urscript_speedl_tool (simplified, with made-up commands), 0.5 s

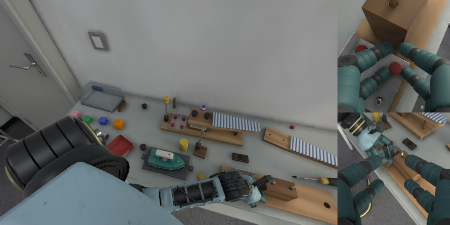R 442 418 29, -51 53 68, 80 0 60, 26, tips 19 -21 131, 19 21 131, -19 22 131, -19 -22 131. L 325 620 150, 65 75 14, 21 0 -98, 6, tips 18 13 131, 19 -9 131, -19 -12 130, -19 17 131. Base. Head 43 49. Camera 1472, 0 75 66, 100 0 0

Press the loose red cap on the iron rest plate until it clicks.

right: speedl(in_tool([0.000, 0.000, 0.000, 0.00, 0.00, 0.00]), a=5)
right: rq_move(194)
right: set_thumb([0.000, 0.000, 0.000])
right: set_index([0.000, 0.000, 0.000])
right: set_middle([0.000, 0.000, 0.000])
right: set_ring([0.000, 0.000, 0.000])
left: speedl(in_tool([0.028, 0.004, -0.018, 0.00, 0.00, 0.00]), a=5)
left: rq_move(233)
left: set_thumb([0.000, -0.009, 0.000])
left: set_index([0.000, 0.009, 0.000])
left: set_middle([0.000, 0.005, 0.000])
left: set_ring([0.000, -0.009, 0.000])
set_base([0.000, 0.000, 0.000])
set_head([0.00, 0.00])
